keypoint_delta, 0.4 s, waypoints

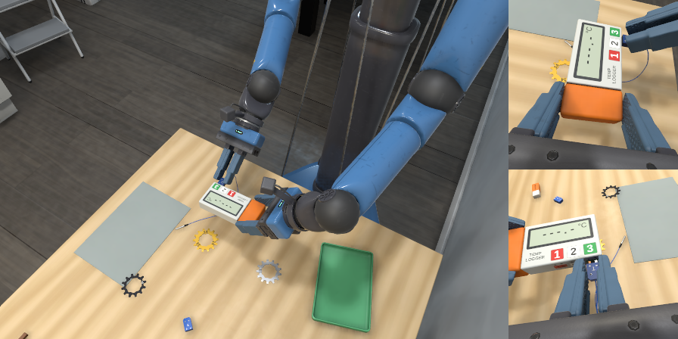R -65 697 511, -40 60 -69, -87 0 50, 15. L 2 697 414, -64 67 38, 52 1 86, 67. Base. Camera 820, 1 79 61, 100 -1 0

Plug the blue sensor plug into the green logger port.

R498501503491501507517502492 L501501503496500493506503511 B500500500
